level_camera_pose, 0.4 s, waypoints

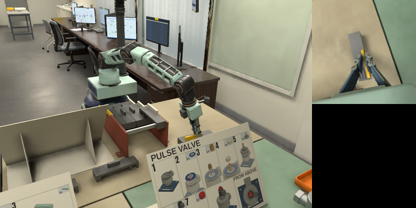R 210 638 1045, 30 94 14, 43 0 -90, 10. Base. Camera 1557, 1 42 91, 100 -2 0
R553659511530594514543500410010 B500500500

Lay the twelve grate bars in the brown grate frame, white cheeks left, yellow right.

R539623515534594501500501400000
